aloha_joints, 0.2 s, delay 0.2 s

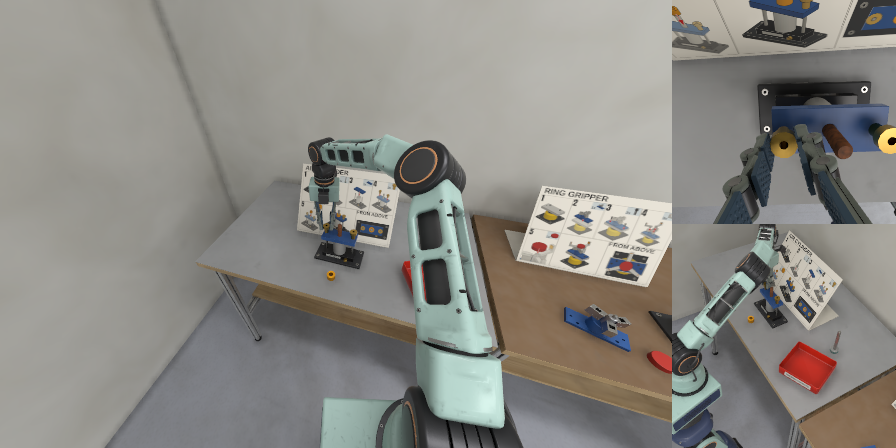R joints 6 57 49 67 -42 73 -138, 621 196 164, 0 0 -100, -2 -100 0, 24. Torso joints 422. Base. Camera 4 138 716, 75 3 -67, 4 -100 0
[0.107, 0.998, 0.854, 1.170, -0.730, 1.269, -2.410, 0.18, 0.422, 0.000, 0.000, 0.000]

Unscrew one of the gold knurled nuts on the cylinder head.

[0.106, 0.998, 0.854, 1.170, -0.730, 1.269, -2.412, 0.29, 0.422, 0.000, 0.000, 0.000]
